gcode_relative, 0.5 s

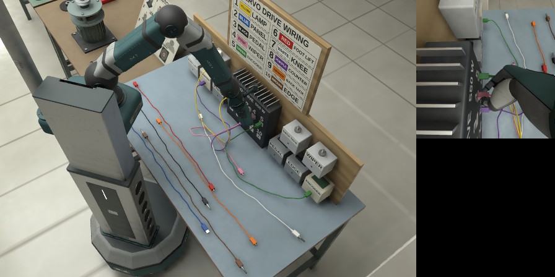R 282 -515 960, 69 -15 -71, -70 -38 -60, 0, tips 9 39 122, 15 62 126, 7 45 63. Base. Camera -733 -624 2158, 57 17 -80, 29 -96 0

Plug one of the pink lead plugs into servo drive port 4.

G91 G1 X-23.0 Y8.3 Z14.8 A0.2 B0.0 C-1.3 S14.4
M100 (thumb) -1.3 -24.6 6.2
M100 (index) -3.2 26.1 5.6
M100 (middle) 0.1 -0.8 4.3
M100 (base) 0.5 0.0 0.2
